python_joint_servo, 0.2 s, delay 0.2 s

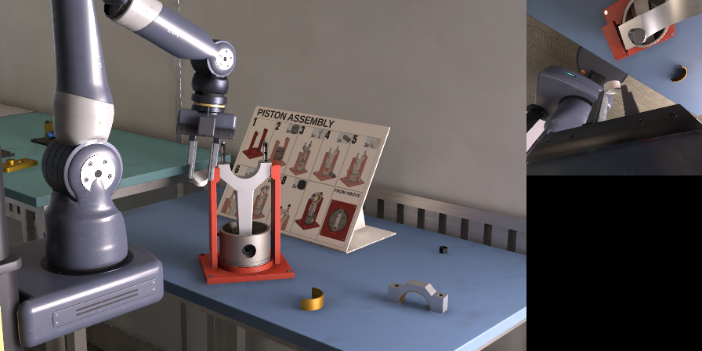R joints 8 6 114 -2 70 -55, 302 -38 230, -17 -1 -99, 73 -67 -12, 27. Torso joints 523. Base. Camera -734 -1214 624, 69 68 -25, 70 -72 0
arm.servo_j([0.131, 0.101, 1.991, -0.029, 1.220, -0.959])
arm.gripper.move(0.027)
torso.move(0.523)
base.move(0.000, 0.000, 0.000)

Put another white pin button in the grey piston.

arm.servo_j([0.626, 0.332, 2.080, 0.537, 0.876, -1.983])
arm.gripper.move(0.001)
